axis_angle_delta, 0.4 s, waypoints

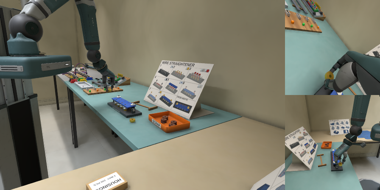R 259 385 96, 0 0 -100, 49 87 0, 10, tips 15 29 124, 15 65 125, 7 44 66. Base. Camera 631 -688 331, -14 96 -24, 99 15 0

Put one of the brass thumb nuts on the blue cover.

position: 6.5 -2.7 -0.3; rotation: 0.01 0.01 -1.00 9.1; gripper: 0.0; thumb: 0.1 1.0 -0.3; index: 0.1 -0.9 -0.2; middle: 0.0 0.1 -0.3
base: 0.0 0.0 0.0
